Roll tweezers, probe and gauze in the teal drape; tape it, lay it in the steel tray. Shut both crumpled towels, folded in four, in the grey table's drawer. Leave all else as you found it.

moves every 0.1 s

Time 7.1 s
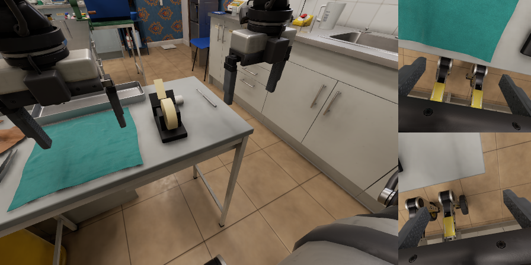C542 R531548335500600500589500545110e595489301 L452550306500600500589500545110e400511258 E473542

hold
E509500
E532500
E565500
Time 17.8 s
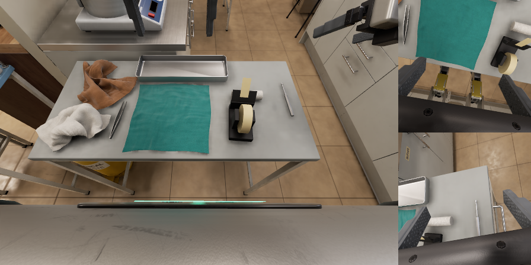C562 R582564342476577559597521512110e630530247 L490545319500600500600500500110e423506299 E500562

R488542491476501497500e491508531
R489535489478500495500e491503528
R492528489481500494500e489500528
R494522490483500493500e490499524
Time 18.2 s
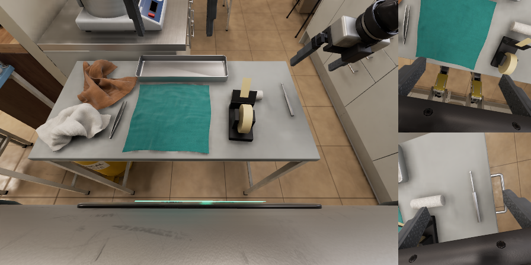C562 R577580338482594530598517504110e625532260 L490545319500600500600500500110e423506299 E500562

R496517490485500493500e489498523
R498513491487500493500e491497518
R499510491489500493500e492496515
R500507493490499494500e492497514
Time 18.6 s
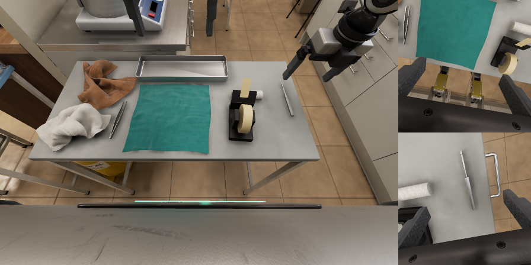C562 R576587334493599510600507502110e621531269 L490545319500600500600500500110e423506299 E500562

R501504495492499495500e493496512
R501503496495500496500e495498508
R500501497497500497500e497498505
hold
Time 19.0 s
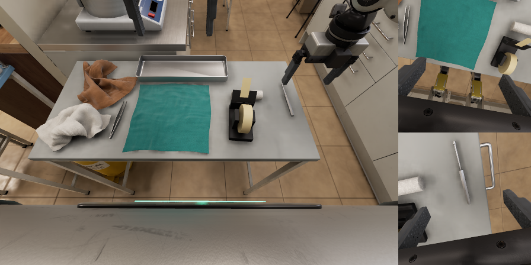C562 R576588332500600501600500502110e619529273 L490545319500600500600500500110e423506299 E500562

R500500500
hold
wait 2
L501501499499499499500
L504501497498498497500
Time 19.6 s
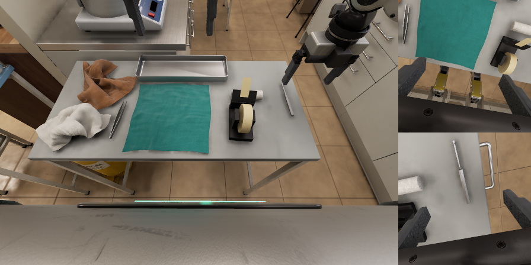C562 R576588332500600501600500502110e619529273 L491545318500600499600500501110e423506299 E500562

L507502495497497495500e498502500
L510502492495495493500e496500499
L513502490493492490500e496501499
L517501488491490488500e495503499
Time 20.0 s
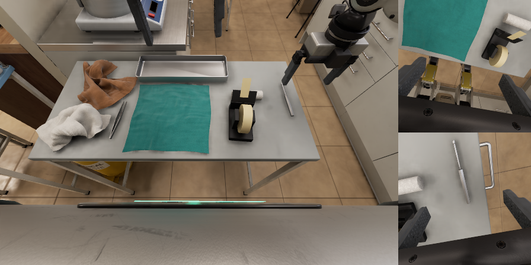C562 R576588332500600501600500502110e619529273 L495546315512599493599489509110e421507299 E500562

L520499486489488486500e494505499
L522495484486486485500e492505498
L524491484483483483500e492505498
L526487484480481482500e489506497
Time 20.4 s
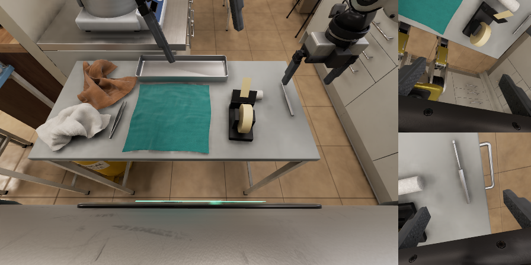C562 R576588332500600500600500502110e619529273 L505543309537590478589472535110e418509298 E500562

L527482485477479482500e489507497
L527477489473476482500e488508496
L526471494469474481500e487508495
L523465500466473481500e487508495
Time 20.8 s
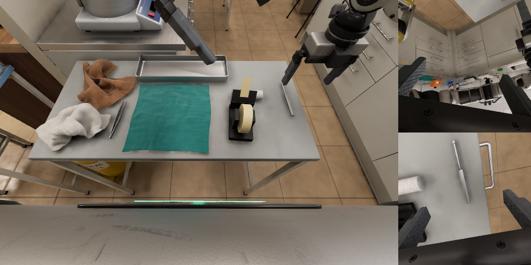C562 R576588332500600500600500502110e619529273 L517533304570563466560473575110e412512296 E500562

L519461508462472482500e487510495
L515460518458471482500e487508494
L509461529455470483500e486509493
L500464538452470483500e485510492
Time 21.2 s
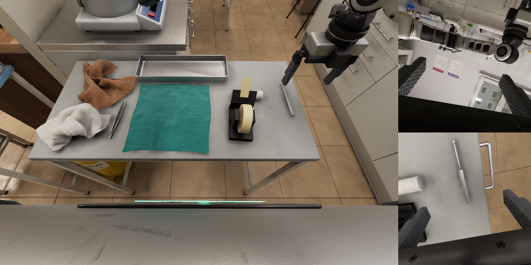C562 R576588332500600500600500502110e619529273 L524516311595521478518520596110e407515293 E500562

L492470547450470482500e484511491
L484480555448470482500e485511491
L475491560446471482500e485510490
L467505562445471481500
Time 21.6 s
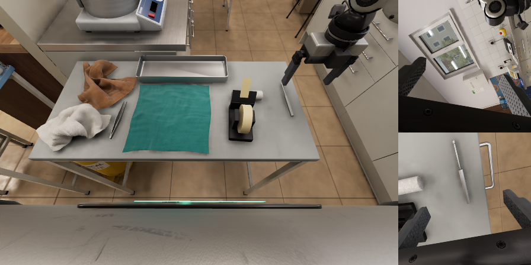C562 R576588332500600501600500502110e619529273 L517507335598492520496584554110e400520289 E500562

L460519560445470481500
L453532554446470482500
L448545545447470482500
L446555535448469482500
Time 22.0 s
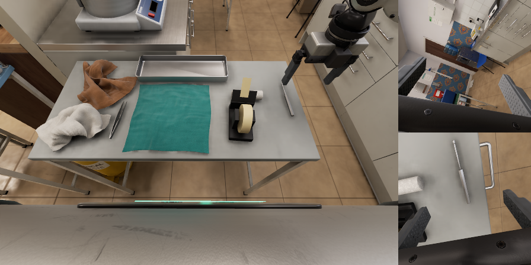C562 R576588332500600501600500502110e619529273 L496520358575504566517595475110e394522284 E500562

L445563522450468483500
L446567508452468486500
L447566496456469489500
L450563484459470492500
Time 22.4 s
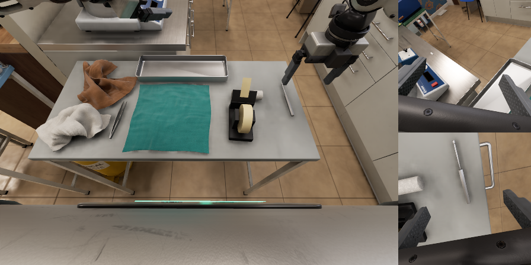C562 R576588332500600501600500502110e619529273 L472549363544545578559551437110e389526279 E500562

L453559475462471494500
L457553467465473496500
L462546461467476498500
L467538457469478500500
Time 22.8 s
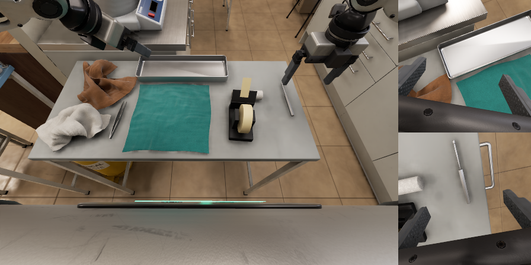C562 R576588332500600501600500502110e619529273 L453573349520581556586513450110e385527274 E500562

L471531456472480501500
L475524458475482502500
L479518460478484503500
L483513464481487503500
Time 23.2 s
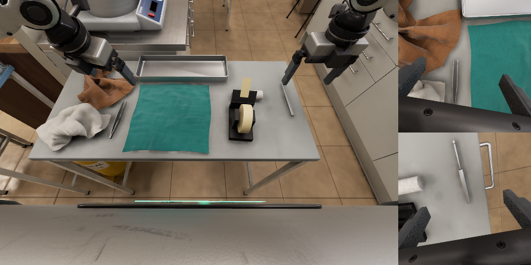C562 R576588332500600501600500502110e619529273 L441585329506597524597500475110e383528270 E500562

L486509469484490503500
L489507474487492502500
L492504480489494502500
L494502486492496502500
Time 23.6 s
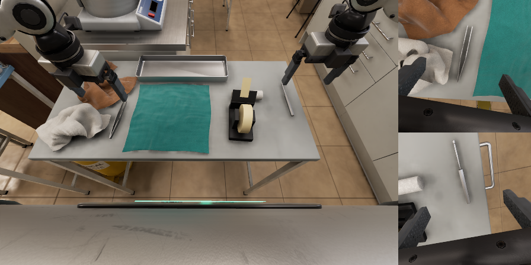C562 R576588332500600501600500502110e619529273 L437588318502600506599499487110e381528268 E500562

L497501493496498501500
L499501497
hold
hold
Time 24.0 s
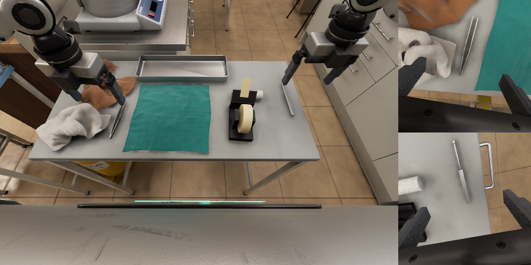C562 R576588332500600501600500502110e619529273 L436588315500600500599500490110e381529268 E500562

R500504500499500500460 L500503500500500500460
R500508500499500500460 L500507500500500500460
R500513501500500500460 L501513500500500500460
R500518501500501500460 L501518499500500500460
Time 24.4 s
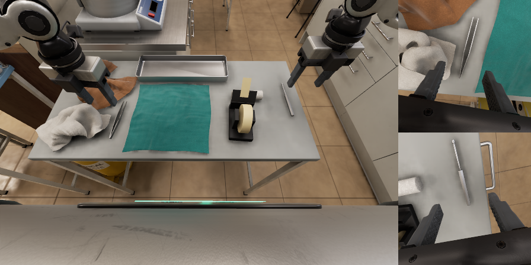C562 R576591332500600500600500502068e618530273 L436591315500600500599500490056e381530268 E500562

R500521500500501500462 L501521498500500500470
R500521501 L501521499
R500521501 L500520499
R500521501 L500520498
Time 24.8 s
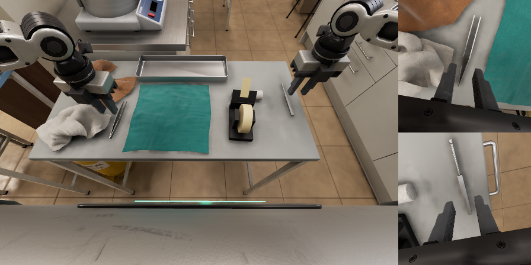C562 R576601332500600500600500501030e617534274 L436601314500600500599500490026e382533268 E500562

R500520500 L501520498
R500519500 L501520499
R500515501 L500515499
R500509501 L500509499
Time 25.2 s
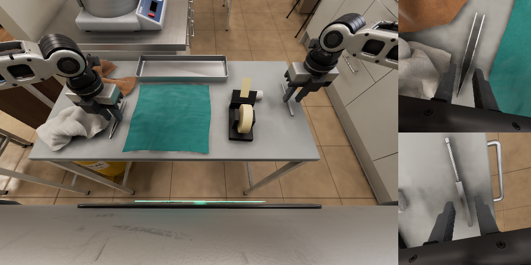C562 R576609333500600500600500501030e616537275 L436609314500600500599500490026e383536269 E500562

R500504500 L500504500
hold
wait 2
R500500500
R500501500
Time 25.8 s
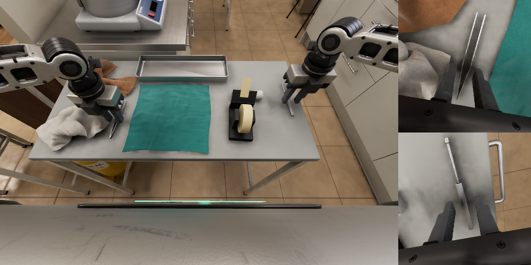C562 R576610333500600500600500501030e616537275 L436610314500600500599500490026e383536269 E500562

R500502500
R500502500
R500502500
R500503500
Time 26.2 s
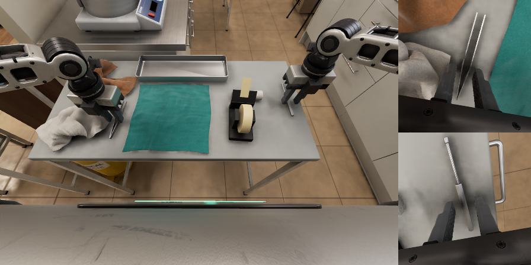C562 R576611333500600500600500501030e616538275 L436610314500600500599500490026e383536269 E500562

R500503500
R500502500
R500502500
R500502500
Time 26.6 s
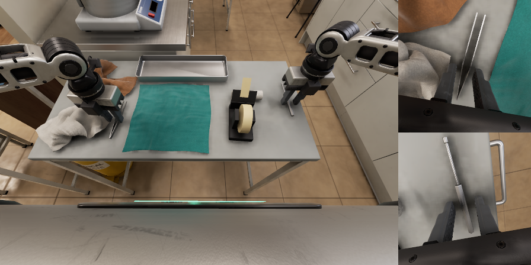C562 R576612333500600500600500501030e616538275 L436610314500600500599500490026e383536269 E500562

R500502500
R500502500
R500503500
hold
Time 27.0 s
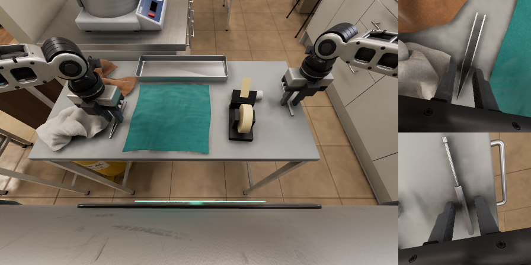C562 R576613333500600500600500501031e616539275 L436610314500600500599500490026e383536269 E500562

R500500500
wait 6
L500501500
L500503500
R500499500 L500504500
L500505500
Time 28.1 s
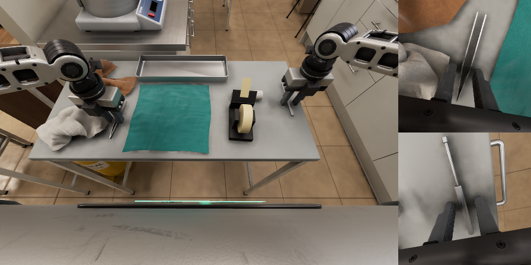C562 R576613332500600500600500501030e616538275 L436611314500600500599500490026e383537269 E500562

R500499500500500499500 L501504500
L501503500
L500502500
hold
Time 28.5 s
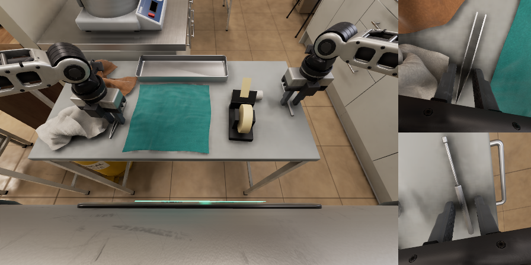C562 R576613332501600500600499501030e616538275 L436612314500600500599500490026e383537269 E500562

hold
R500500500500500500497 L500500500500501500497
hold
R500500500500500500497 L500500500500500500497
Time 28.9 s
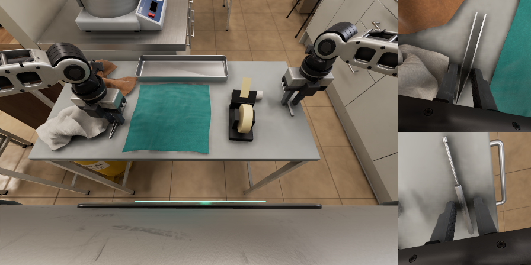C562 R576613332501600500600499501024e616538275 L436612314500600500599500489020e383537269 E500562

hold
R500500500500500500497 L500500500500500500497
hold
R500500500500500500497 L500500500500500500497
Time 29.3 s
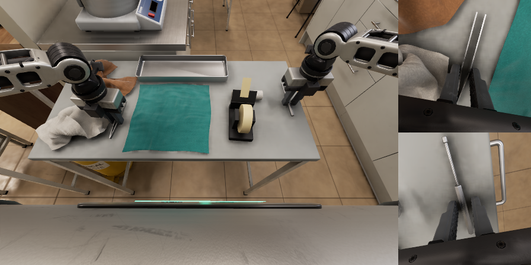C562 R576613332501600500600499501018e616538275 L436612314500600500599500489014e383537269 E500562

hold
R500500500500500500497 L500500500500500500497
hold
R500500500500500500497 L500500500500500500497
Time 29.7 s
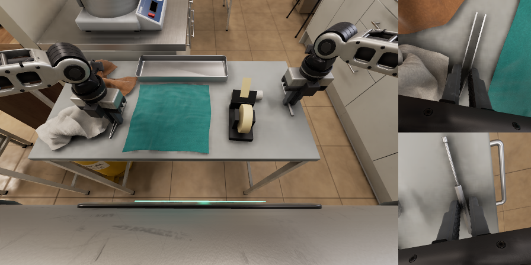C562 R576613332501600500600499501016e616538275 L436612314500600500599500489013e383537269 E500562

hold
R500500500500500500497
hold
R500500500500500500497
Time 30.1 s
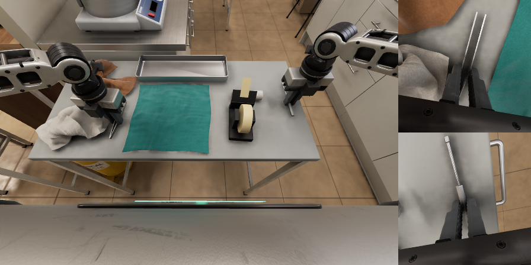C562 R576613332501600500600499501009e615538275 L436612314500600500599500489013e383537269 E500562

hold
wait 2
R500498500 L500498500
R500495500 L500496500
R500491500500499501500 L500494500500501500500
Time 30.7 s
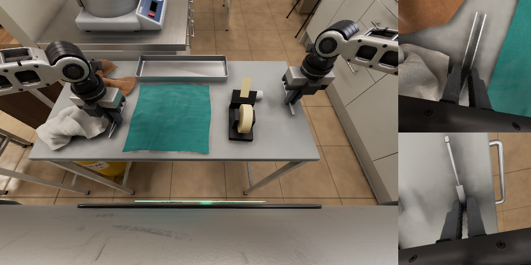C562 R576611332501600500600499502009e616538275 L436611314500600500599500489013e383537269 E500562

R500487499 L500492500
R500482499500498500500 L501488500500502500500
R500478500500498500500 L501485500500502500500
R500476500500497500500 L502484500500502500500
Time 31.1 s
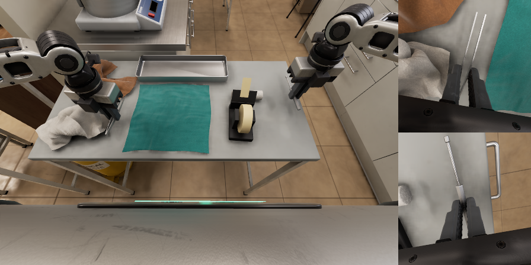C562 R576603332500600500600500505009e617535274 L437606314500600500599500486013e383536269 E500562

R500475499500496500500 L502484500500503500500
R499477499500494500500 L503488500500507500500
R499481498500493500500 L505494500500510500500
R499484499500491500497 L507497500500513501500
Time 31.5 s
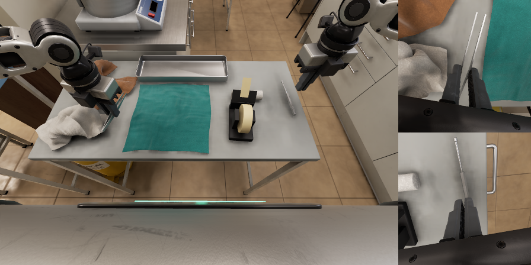C562 R576593332500600500599500514000e618532273 L438601314500600500597500474013e383534269 E500562

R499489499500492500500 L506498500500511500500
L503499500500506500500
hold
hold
